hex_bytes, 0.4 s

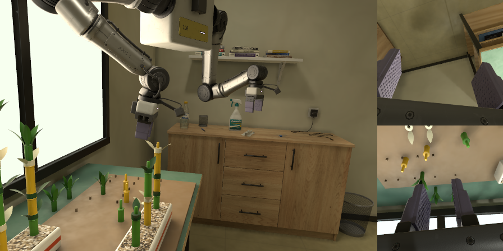R -133 175 782, -18 98 1, -4 0 -100, 31. L 322 132 1240, 0 100 0, -60 0 -80, 94. Base. Camera 441, 1 18 98, 100 -4 0

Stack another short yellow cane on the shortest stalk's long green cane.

6154E4AA17A191058DABA800800800800800800000800800800
